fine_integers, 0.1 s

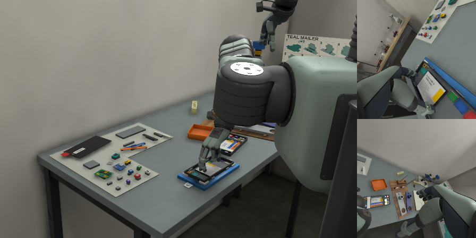R 562 11 403, 0 0 -100, 100 0 0, 81, tips 13 -10 103, 18 89 104, 3 90 105, -11 90 102. L 450 178 44, -8 -7 -99, 71 -71 0, 73, tips 12 4 104, 20 -82 106, 5 -82 105, -8 -34 55. Base. Camera -569 402 618, 92 -10 -38, -9 -99 5
56204,1096,40262,-22209,-22218,38,8060,1252,-1034,10330,1776,8898,10428,330,8962,10529,-1055,8989,10218,45046,17847,4367,28639,11885,-1520,7300,1249,358,10440,2020,-8190,10557,534,-8214,10502,-832,-3413,5527,0,0,0

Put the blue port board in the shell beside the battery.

56196,1073,40267,-22214,-22222,55,8060,1251,-1032,10330,1776,8896,10428,329,8961,10529,-1056,8988,10219,44995,17817,5190,28641,11884,-1520,7268,1257,353,10443,2007,-8105,10561,528,-8175,10501,-830,-3413,5538,-11,-5,1
